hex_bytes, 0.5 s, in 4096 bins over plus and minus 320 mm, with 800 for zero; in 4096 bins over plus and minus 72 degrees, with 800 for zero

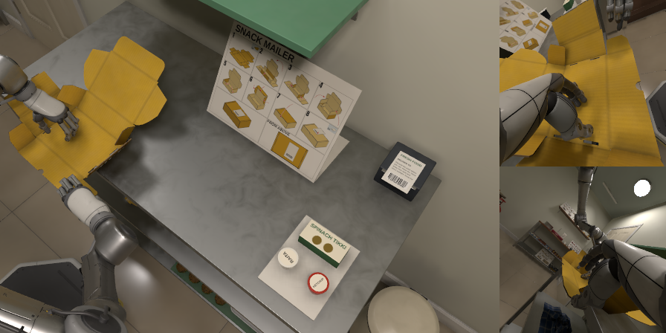R -468 977 506, -40 71 58, -58 -68 44, 64, tips 12 11 134, 25 91 136, 7 91 136, -11 92 131. L -592 998 742, -16 99 -3, -97 -16 17, 48, tips 13 -19 134, 25 -83 135, 6 -83 135, -11 -84 131. Base. Camera 1872, 0 85 53, 100 0 0

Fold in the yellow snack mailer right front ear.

8098DD8D27ED7AE79763E8008008008008008008008008008008008007FC8018028008008006EB800800800800800800800800800800800800800800800
